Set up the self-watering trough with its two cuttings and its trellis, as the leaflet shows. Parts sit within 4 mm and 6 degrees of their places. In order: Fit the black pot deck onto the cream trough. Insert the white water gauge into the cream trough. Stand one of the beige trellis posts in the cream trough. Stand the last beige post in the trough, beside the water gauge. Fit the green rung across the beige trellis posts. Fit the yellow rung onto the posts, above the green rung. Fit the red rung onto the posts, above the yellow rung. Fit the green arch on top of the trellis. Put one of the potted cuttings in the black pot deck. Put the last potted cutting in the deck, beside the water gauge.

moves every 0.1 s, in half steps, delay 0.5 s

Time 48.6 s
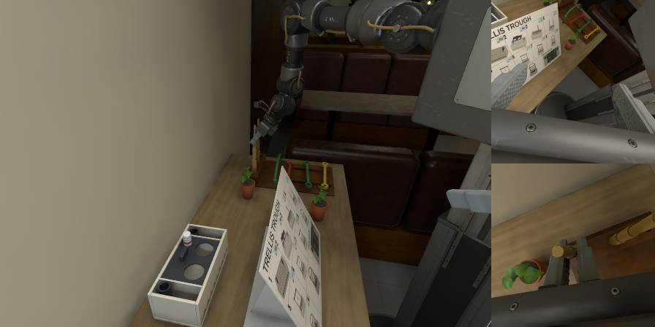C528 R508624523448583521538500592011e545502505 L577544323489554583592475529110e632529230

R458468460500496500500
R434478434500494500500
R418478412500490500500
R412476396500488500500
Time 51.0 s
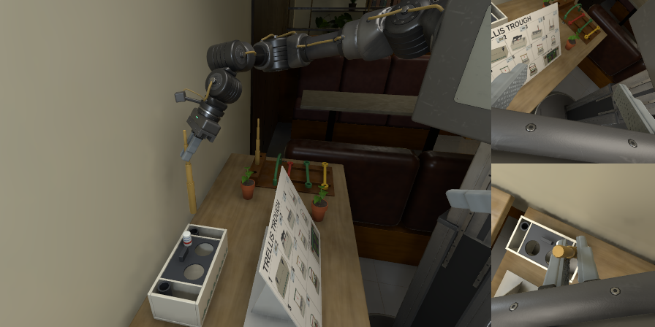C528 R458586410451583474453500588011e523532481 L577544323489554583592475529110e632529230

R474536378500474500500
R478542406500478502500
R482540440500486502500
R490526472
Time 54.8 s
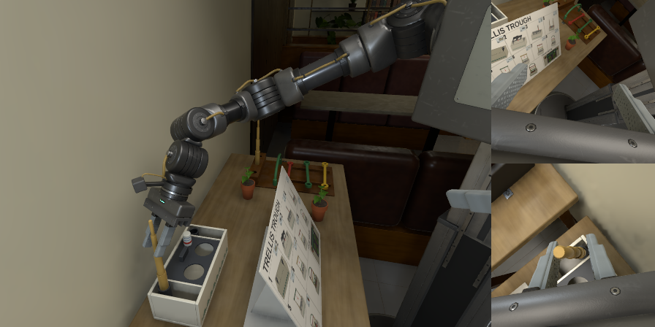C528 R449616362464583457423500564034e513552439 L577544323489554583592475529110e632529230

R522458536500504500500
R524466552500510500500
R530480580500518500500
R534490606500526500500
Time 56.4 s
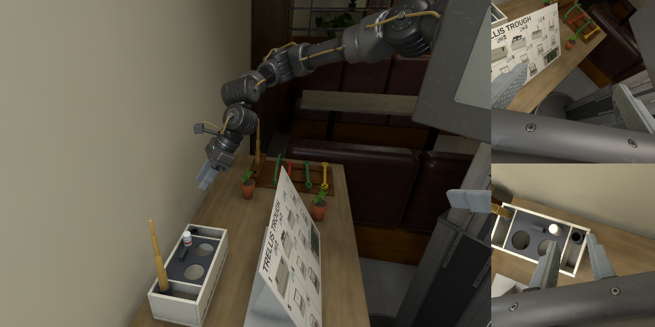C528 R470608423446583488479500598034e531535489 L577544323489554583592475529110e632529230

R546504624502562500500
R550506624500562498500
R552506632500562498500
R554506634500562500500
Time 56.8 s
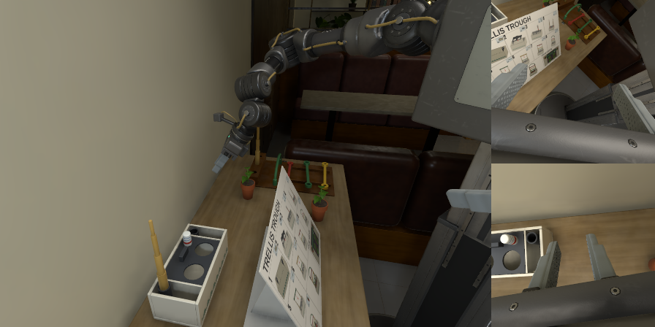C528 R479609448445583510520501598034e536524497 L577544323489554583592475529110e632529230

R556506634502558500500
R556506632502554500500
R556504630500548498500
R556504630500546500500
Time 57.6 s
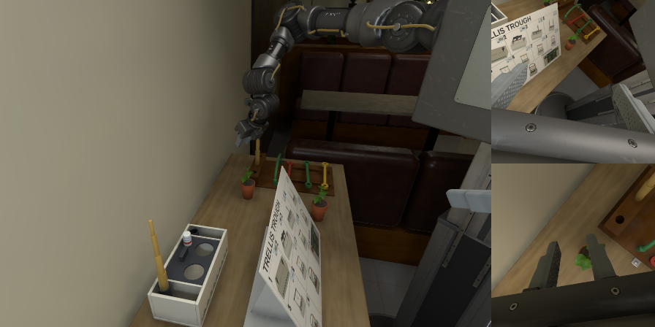C528 R498611495467583545581500559034e539507502 L577544323489554583592475529110e632529230

R536514596500524500500
R526514570500516500500
R514510538500510500500
hold
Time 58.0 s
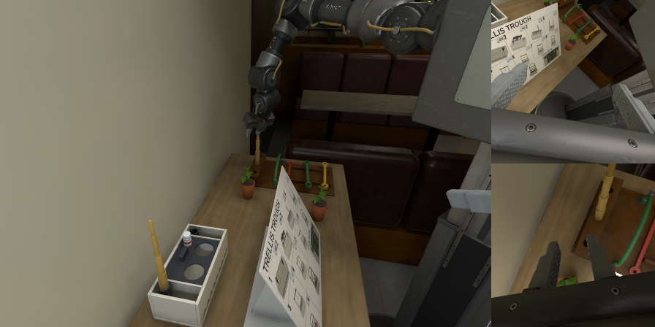C528 R509612521480583552594500535034e540497502 L577544323489554583592475529110e632529230

hold
hold
hold
R500500500
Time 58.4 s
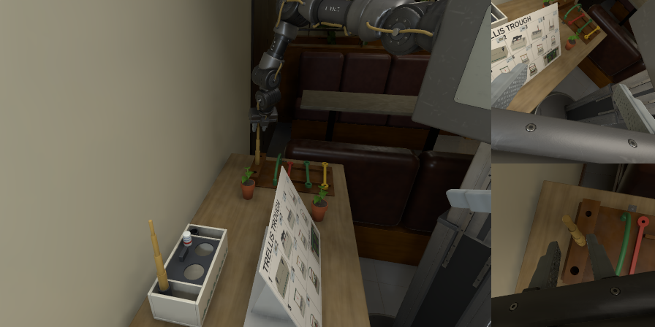C528 R516615538488583555598500521034e541496502 L577544323489554583592475529110e632529230

hold
hold
R498512508
R496524516
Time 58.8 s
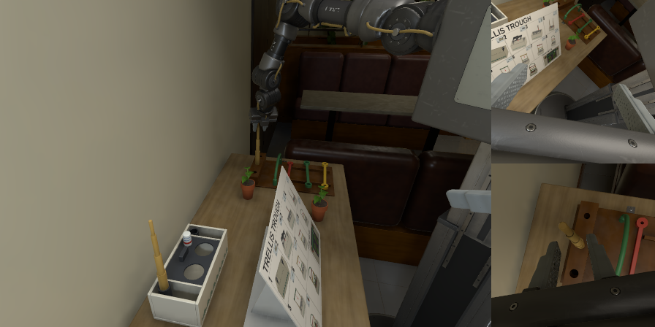C528 R516615539489583555598500520034e541496502 L577544323489554583592475529110e632529230

R496532522
R494530522
R496530520
R496524516
R500514510
R500504504
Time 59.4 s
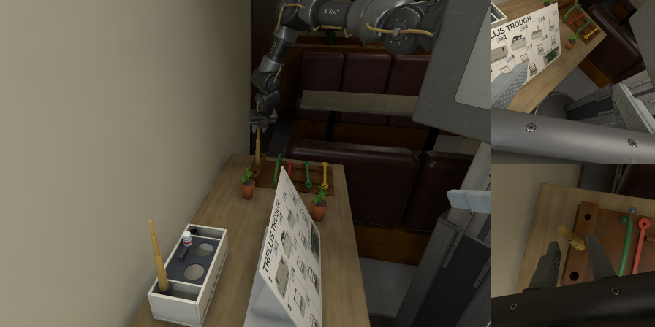C528 R515618541489583555598500519034e541499502 L577544323489554583592475529110e632529230

hold
R500500498500500500466
hold
hold
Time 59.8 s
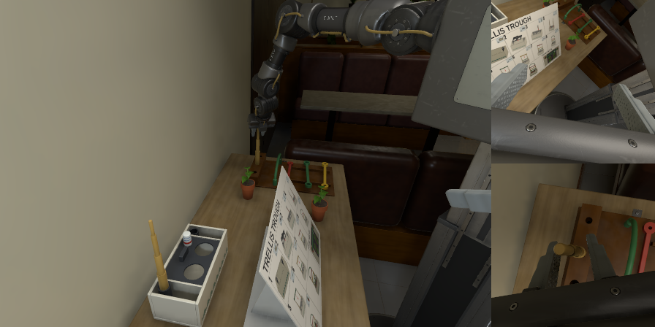C528 R514624545489583555598500519034e541505503 L577544323489554583592475529110e632529230

hold
hold
hold
hold
hold
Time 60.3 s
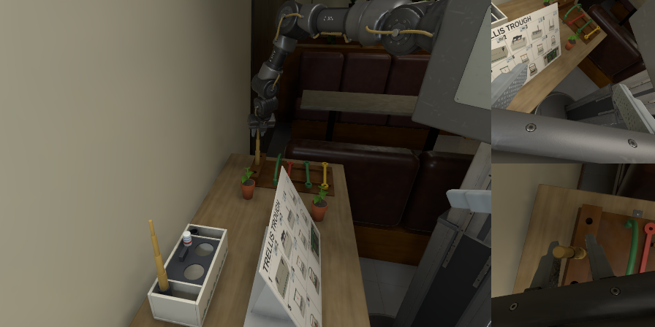C528 R514624545489583555598500519017e541506503 L577544323489554583592475529110e632529230

R500474500
R500450500
R500432500
R500436494500498500500
R486450478500494500500
R470468456500488500500
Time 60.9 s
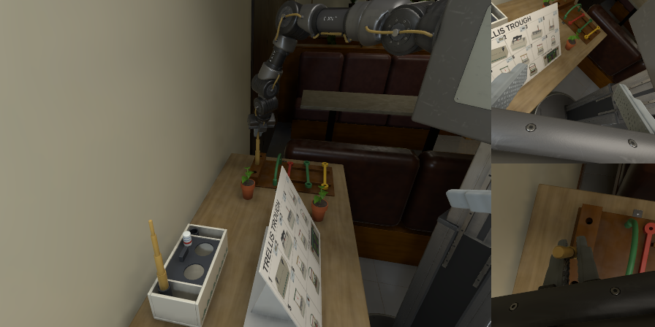C528 R514624545489583555598500519011e541505503 L577544323489554583592475529110e632529230

R450484424500482500500
R434492400500474500500
R426496382500468500500
R426498378500462500500
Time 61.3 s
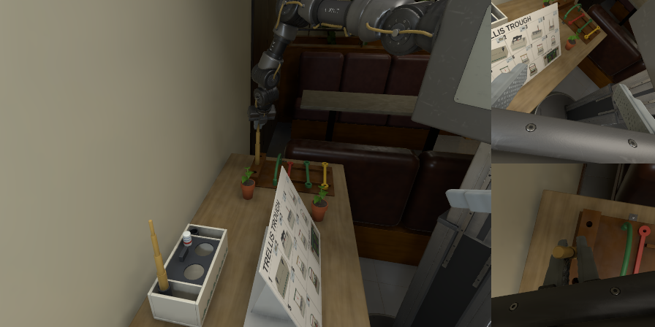C528 R514612544488583555598500520011e541493501 L577544323489554583592475529110e632529230

R426500376500456500500
R428500374500450500500
R430500372500444500500
R434500372500440500500
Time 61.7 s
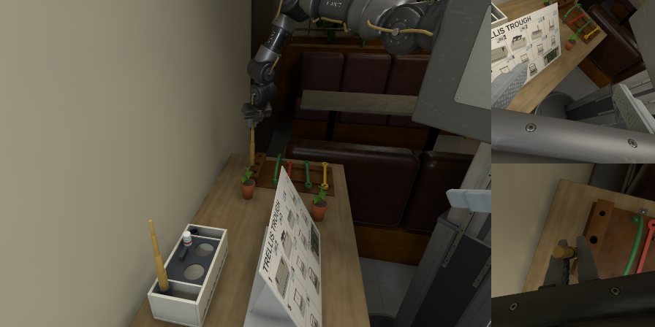C528 R504609528481583553594500534011e540493501 L577544323489554583592475529110e632529230

R440498376500438500500
R444494378498438502500
R448492378498436502500
R454490378500436500500
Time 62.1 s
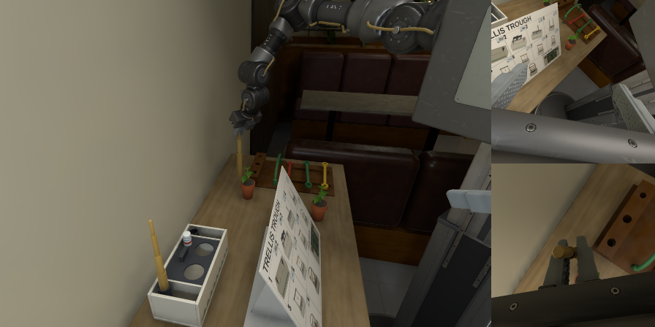C528 R491608507468583546582499557011e539499501 L577544323489554583592475529110e632529230

R456486374500436500500
R458484370500436500500
R460480366498438500500
R462474362498440500500
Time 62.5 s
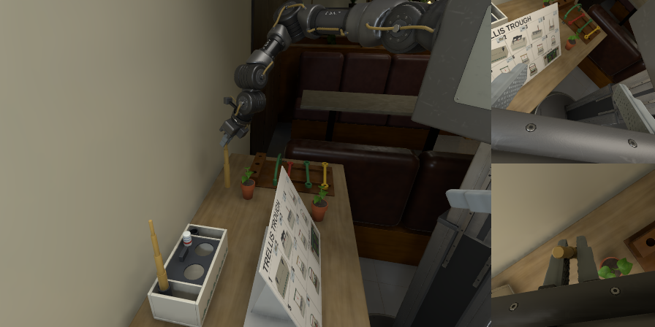C528 R478608480451583527548499588011e539508501 L577544323489554583592475529110e632529230

R464468362498446500500
R468466364500452500500
R470466370500458500500
R474470382500466500500
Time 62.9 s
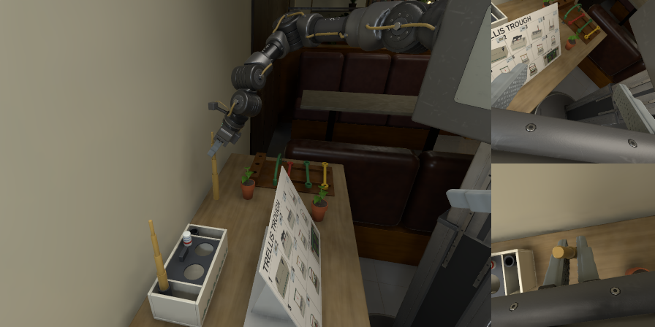C528 R469605455444583505507499600011e537518499 L577544323489554583592475529110e632529230

R480482408500474500500
R488494438500484502500
R496500470498492502500
R500500492
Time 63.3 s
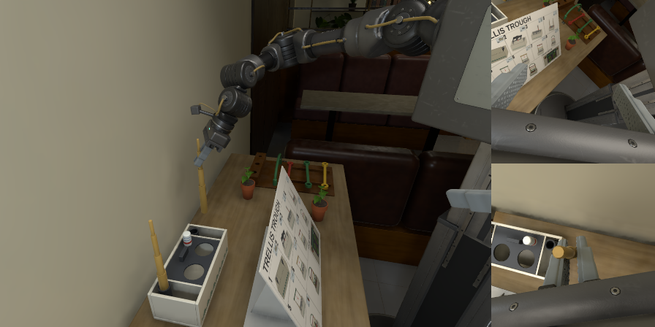C528 R462599428446583484471500596011e531533490 L577544323489554583592475529110e632529230

hold
R500500500500500500500
R500500500
hold
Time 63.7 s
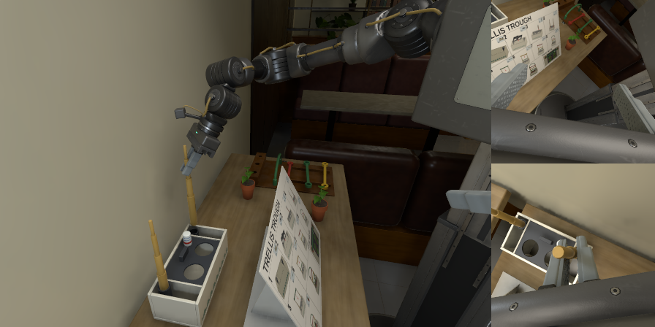C528 R458596413449583476457499590011e526538482 L577544322489554583592475529110e632529230

hold
hold
hold
R502498502
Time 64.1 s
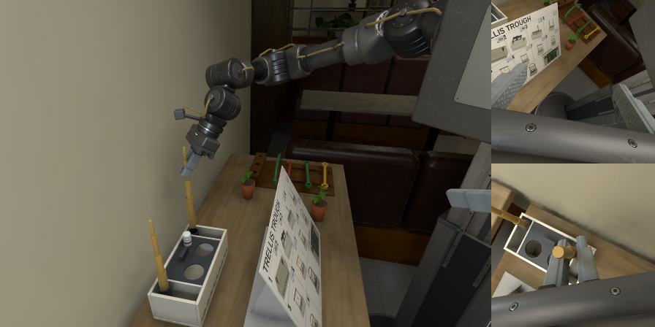C528 R458596412449582475456500590011e526539481 L577544323489554583592475529110e632529230

hold
hold
hold
R500502500
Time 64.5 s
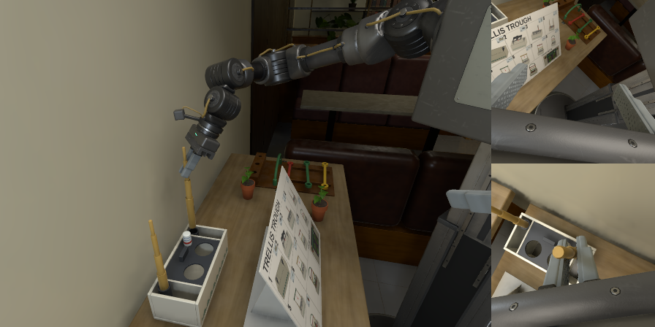C528 R458596412449583475456500590011e526539481 L577544323489554583592475529110e632529230

R500506498500500498500
R500516498
R500526500
R502532500
R502534502
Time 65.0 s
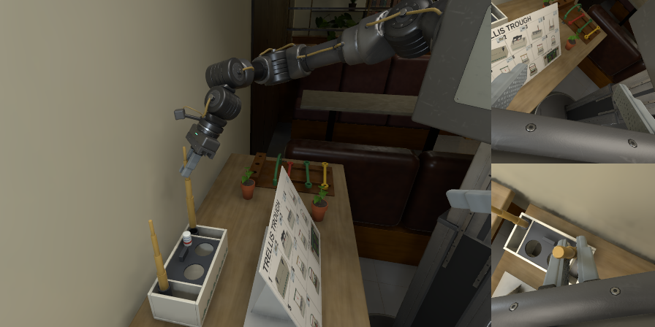C528 R459596412449583475456500590011e526539482 L577544323489554583592475529110e632529230

R500540502
R502550502
R502552500
R502550500
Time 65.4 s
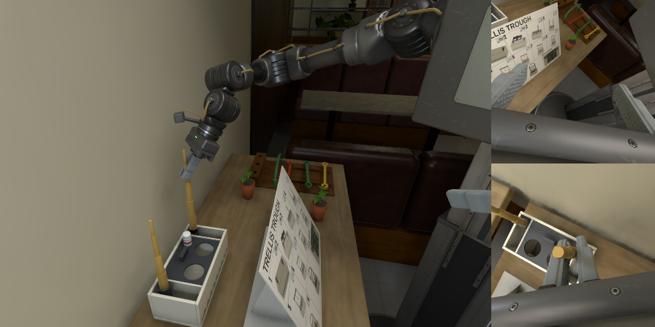C528 R458600412450583475456500590011e527541481 L577544323489554583592475529110e632529230

R500538500
R500528500
R502514500
hold
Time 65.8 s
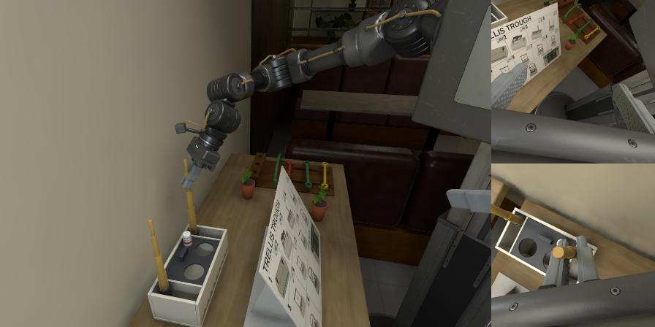C528 R458607412450583475456500590011e528544481 L577544323489554583592475529110e632529230

hold
R500500500
hold
hold
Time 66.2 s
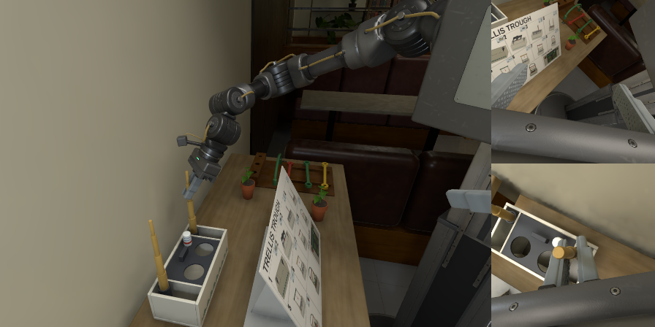C528 R458616412450583475456500590011e529548480 L577544323489554583592475529110e632529230

hold
hold
hold
R500500498
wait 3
R500500500500500500523
hold
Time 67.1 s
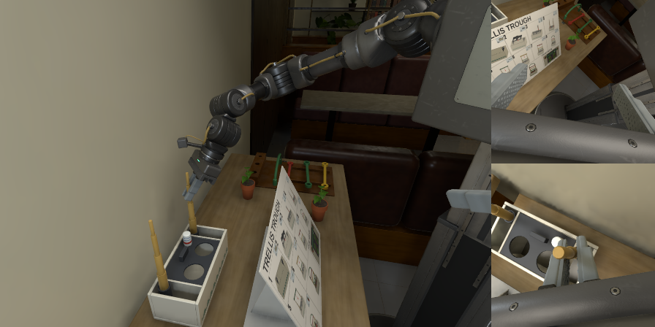C528 R458616412450583475456500590011e529548480 L577544323489554583592475529110e632529230

hold
hold
hold
hold
R502496500
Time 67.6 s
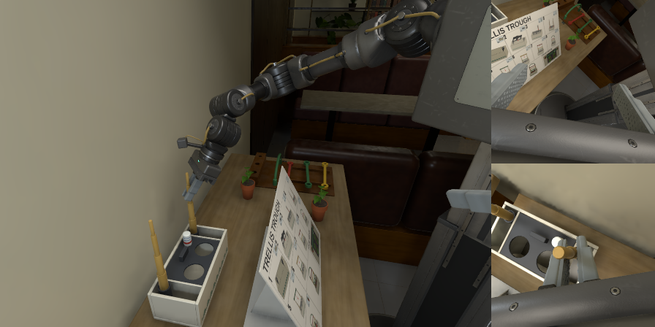C528 R458616411450583476456500590020e529548479 L577544323489554583592475529110e632529230

R512480506
R524462514
R534462524500504500500
R542476538500510498500
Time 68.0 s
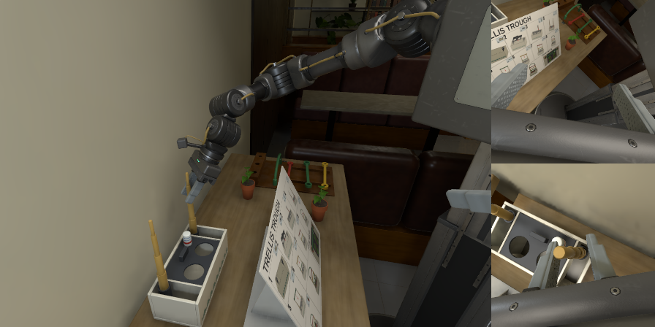C528 R458616411450583476456500590034e529548479 L577544323489554583592475529110e632529230

R556498562502520496500
R570512584502528496500
R582526598502534496500
R588532604500538494500
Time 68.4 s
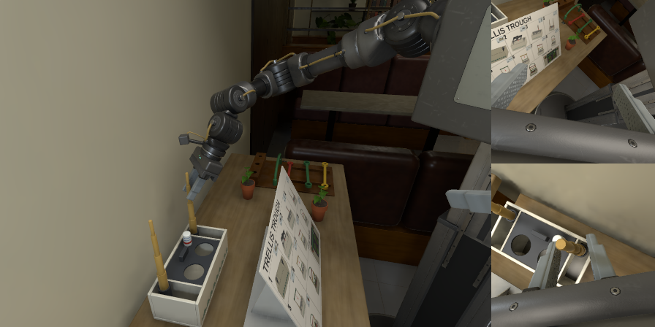C528 R461611413450583476456500590034e530543484 L577544323489554583592474529110e632529230

R590536604500542494500
R590536604502548494497
R592538604502552492500
R590538602500556492500
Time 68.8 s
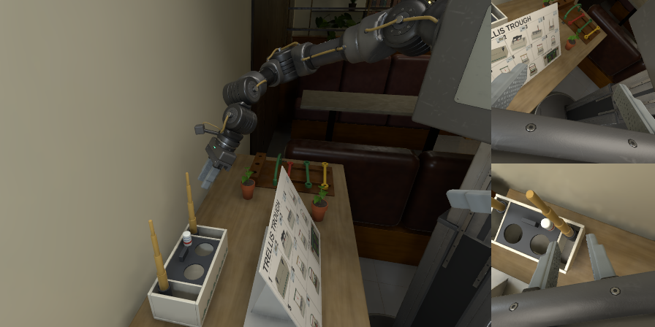C528 R473611426448584484470500595034e536533494 L577544323489554583592474529110e632529230

R588538600498560490500
R588538598498562490500
R586536592498560492500
R586536588496560492500
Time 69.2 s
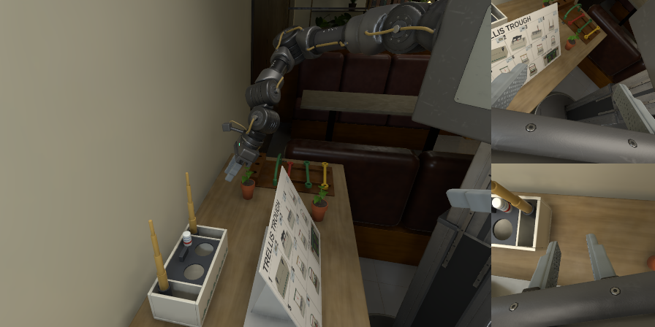C528 R491618446449586500500500600033e540521501 L577544323489554583592475529110e632529230

R584536586496562492500
R582534584494562492500
R586534584494562494500
R588536586494562494500
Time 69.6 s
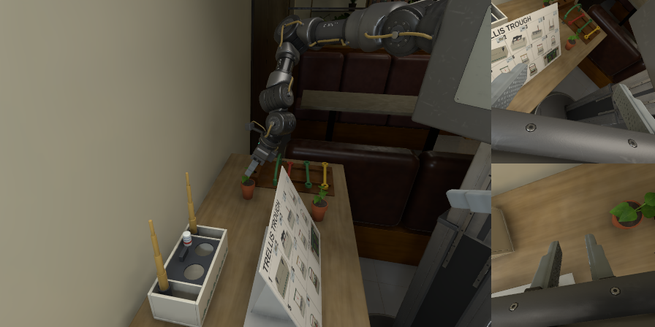C528 R506625463457589515534501594031e540517502 L577544323489554583592475529110e632529230

R594540590494562494500
R596540592492562496500
R596540590492558498500
R596542592494554498500
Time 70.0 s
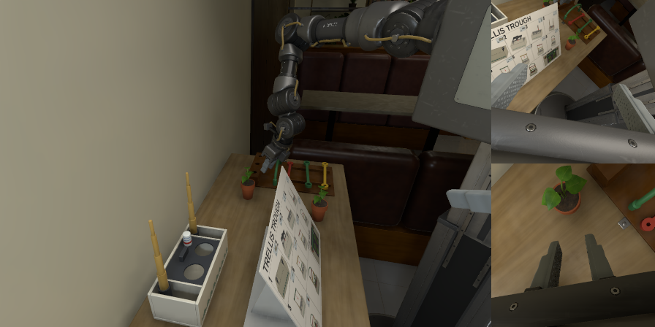C528 R523632480471592527569501572031e541515503 L577544323489554583592475529110e632529230

R596544592494548498500
R594544592494542500500
R592546590494538500500
R584548586496532500500
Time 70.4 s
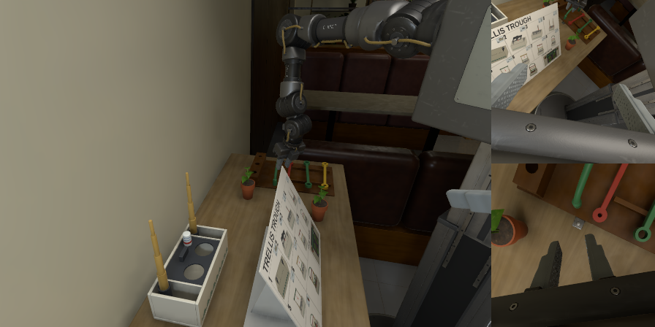C528 R543640500488594532595501533031e543515504 L577544323489554583592475529110e632529230

R566544570496524500500
R546538550498516500500
R522522526500510500500
R508508508500504500500
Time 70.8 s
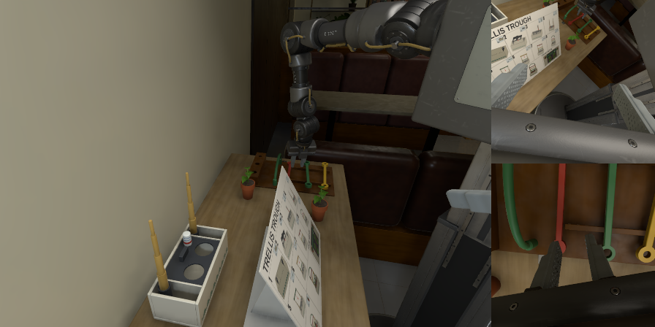C528 R559648516498595531600501504031e547519506 L577544323489554583592475529110e632529230

R500500500
hold
hold
hold
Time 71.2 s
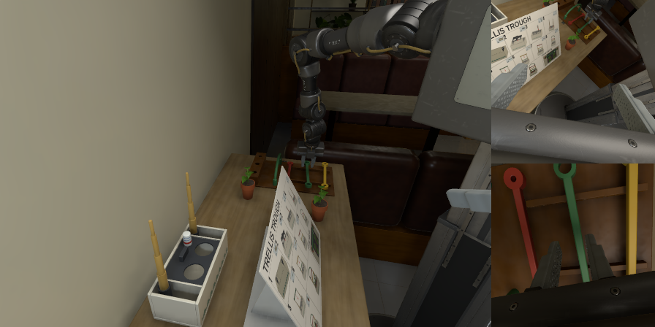C528 R573657530503596528599500486031e555528508 L577543323489554583592475529110e632529230

R500516506
R500530510
R502538510
R502536510
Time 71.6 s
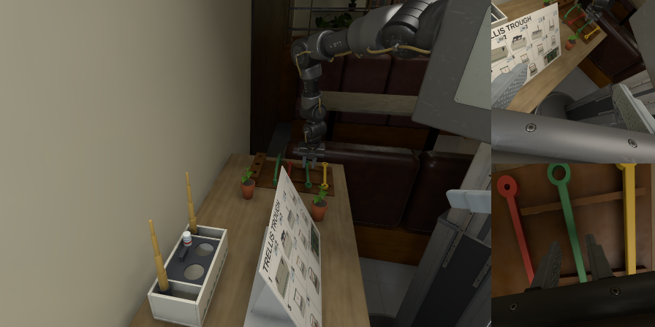C528 R574658531504596527599500484031e556529509 L577544323489554583592475529110e632529230

R502534510
R502528508
R500518504
R500506502
